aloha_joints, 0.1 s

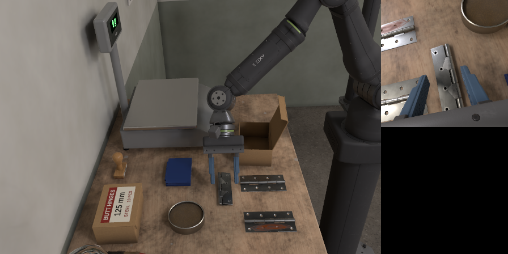R joints 71 39 90 -132 -50 -103, 326 -506 33, 59 0 -80, 0 -100 0, 54. Camera 1084 -527 737, -82 -7 -57, -4 100 -7
[1.242, 0.681, 1.563, -2.307, -0.865, -1.792, 0.49]

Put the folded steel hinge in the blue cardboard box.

[1.232, 0.706, 1.565, -2.287, -0.839, -1.813, 0.49]
